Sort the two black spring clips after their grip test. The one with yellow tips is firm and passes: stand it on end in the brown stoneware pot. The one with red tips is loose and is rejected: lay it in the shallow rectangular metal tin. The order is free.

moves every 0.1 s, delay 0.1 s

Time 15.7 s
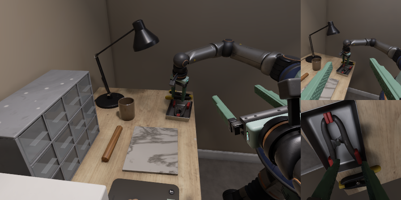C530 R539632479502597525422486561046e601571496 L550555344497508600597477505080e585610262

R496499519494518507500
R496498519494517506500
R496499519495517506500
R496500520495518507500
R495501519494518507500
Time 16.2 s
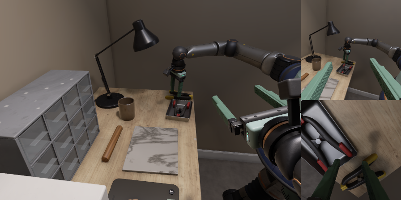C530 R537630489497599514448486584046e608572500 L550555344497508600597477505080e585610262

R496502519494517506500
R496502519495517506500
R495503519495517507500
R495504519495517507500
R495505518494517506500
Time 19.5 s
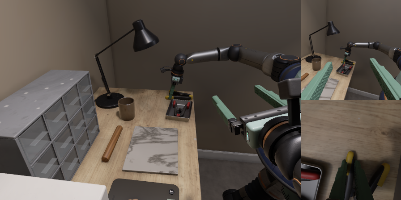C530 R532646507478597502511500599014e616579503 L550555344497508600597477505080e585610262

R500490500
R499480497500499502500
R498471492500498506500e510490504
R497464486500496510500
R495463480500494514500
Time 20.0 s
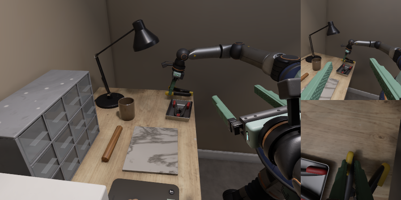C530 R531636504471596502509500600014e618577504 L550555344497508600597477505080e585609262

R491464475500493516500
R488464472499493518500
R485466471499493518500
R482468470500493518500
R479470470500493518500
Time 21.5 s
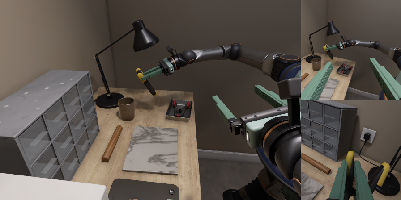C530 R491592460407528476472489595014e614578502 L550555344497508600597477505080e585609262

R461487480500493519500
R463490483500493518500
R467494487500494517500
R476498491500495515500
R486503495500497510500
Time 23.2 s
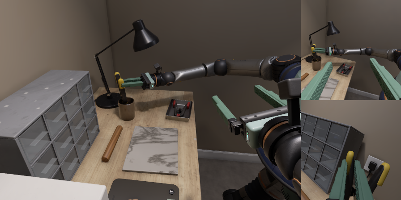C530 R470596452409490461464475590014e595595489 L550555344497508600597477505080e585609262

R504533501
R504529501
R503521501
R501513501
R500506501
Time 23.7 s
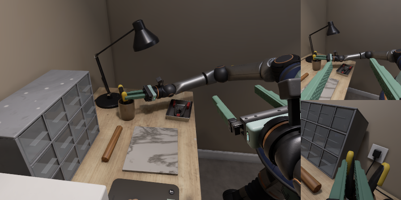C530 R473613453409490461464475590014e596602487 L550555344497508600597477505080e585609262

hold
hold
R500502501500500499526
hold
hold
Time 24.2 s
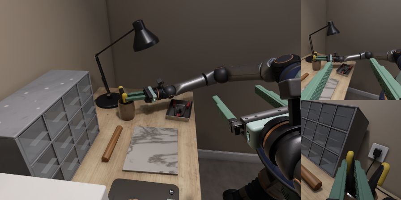C530 R473615454409490461464475590018e596603487 L550555344497508600597477505080e585609262

hold
hold
hold
R501500500
R506500502
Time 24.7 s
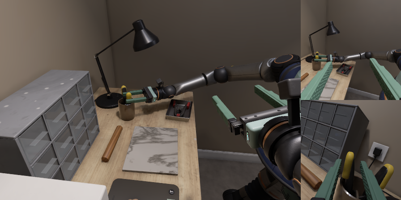C530 R473615454409490461464475590040e596603487 L550555344497508600597477505080e585609262

R513500506
R524500511
R534499514e534504520
R541495514e541501522
R544491513
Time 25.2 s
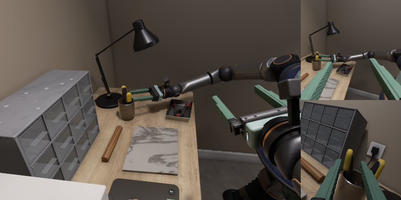C530 R481615457408490461464475590040e606604493 L550555344497508600597477505080e585610262

R544489512
R542489511
R533491508
R522494505
R510497502
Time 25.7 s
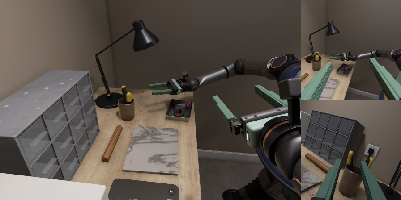C530 R505609464408490461464474590040e627598502 L550555344497508600597477505080e585609262

hold
R500500500499500500500
hold
hold
hold
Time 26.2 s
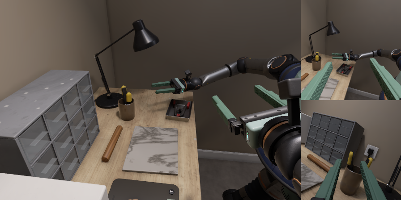C530 R508609464409490461464475590040e630597503 L550555344497508600597477505080e585609262

hold
hold
hold
hold
hold
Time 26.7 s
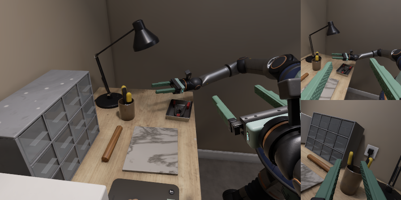C530 R508609464409490461464475590040e630597503 L550555344497508600597477505080e585609262

hold
hold
hold
hold
hold
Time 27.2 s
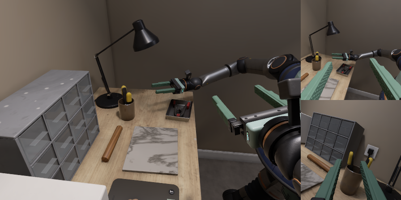C530 R508609464409490461464475590040e630597503 L550555344497508600597477505080e585609262

done
